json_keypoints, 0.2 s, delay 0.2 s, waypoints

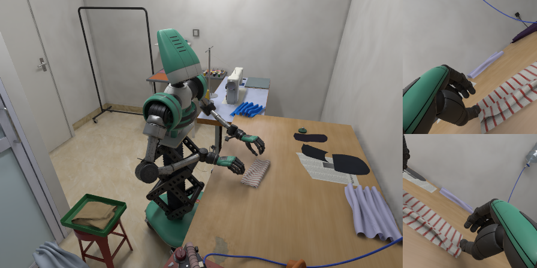R 439 -121 863, 68 1 -73, 73 0 68, 22, tips 15 28 124, 21 65 126, 4 65 126, -12 66 121, -27 67 109. L 506 86 864, 62 -26 -74, -68 28 -67, 22, tips 15 -28 124, 21 -65 125, 4 -65 125, -13 -65 121, -28 -67 109. Base. Camera 616 -1192 1731, -30 81 -51, 94 34 -1
{"right": {"points": [357.4, -122.8, 951.4, 423.5, -121.2, 849.1, 454.0, -121.1, 877.3], "thumb": [15.1, 28.4, 124.5], "index": [20.9, 64.7, 125.7], "middle": [4.0, 65.2, 125.8], "ring": [-12.3, 65.5, 121.3], "little": [-27.4, 66.9, 109.4]}, "left": {"points": [431.1, 117.6, 952.5, 491.3, 92.1, 849.7, 519.8, 80.5, 877.7], "thumb": [15.1, -28.5, 124.5], "index": [21.0, -64.9, 125.4], "middle": [4.0, -65.1, 124.8], "ring": [-12.8, -65.5, 121.3], "little": [-28.0, -67.1, 109.5]}, "base": [0.0, 0.0, 0.000]}

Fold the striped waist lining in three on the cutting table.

{"right": {"points": [357.5, -122.7, 951.8, 423.5, -121.1, 849.5, 454.1, -121.1, 877.7], "thumb": [14.6, 28.3, 124.6], "index": [20.9, 64.8, 125.7], "middle": [4.0, 65.2, 125.9], "ring": [-12.9, 64.8, 121.3], "little": [-27.6, 66.7, 109.9]}, "left": {"points": [432.7, 118.2, 954.0, 490.9, 92.8, 850.1, 519.8, 81.1, 877.4], "thumb": [15.4, -27.6, 124.7], "index": [21.5, -66.3, 125.7], "middle": [4.1, -66.6, 125.3], "ring": [-12.8, -67.0, 121.3], "little": [-27.5, -68.6, 109.5]}, "base": [-0.2, 0.0, 0.000]}
